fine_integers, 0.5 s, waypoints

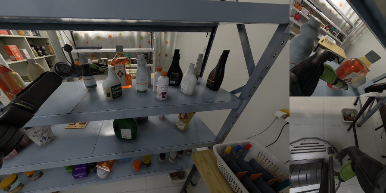R 62 -185 468, -30 48 -82, 74 -43 -52, 42, tips 14 18 124, 24 76 125, 6 76 125, -10 40 66, -21 39 60. L 740 150 1288, 28 -93 -22, -96 -28 0, 96, tips 15 9 124, 22 -103 125, 4 -102 125, -13 -103 122, -28 -102 103. Base. Head -7 30. Camera 111 -10 1436, 86 -11 -50, -12 -99 0
6191,-18477,46802,-22492,-11805,652,4243,1441,1825,12398,2390,7560,12514,634,7576,12512,-983,3986,6629,-2096,3866,5971,74002,14961,128825,16049,-12029,12795,9600,1542,887,12404,2151,-10255,12482,365,-10248,12490,-1280,-10284,12189,-2827,-10181,10320,0,0,0,-1211,5195

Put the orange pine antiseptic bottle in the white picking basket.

6191,-18528,46781,-22493,-11813,630,4247,1446,1834,12400,2393,7581,12524,635,7572,12515,-989,3977,6625,-2069,3865,5972,75436,7508,128935,15926,-12133,12817,9600,1546,880,12407,2146,-10258,12480,367,-10263,12489,-1246,-10291,12186,-2837,-10181,10320,-3,2,4,-1213,5195
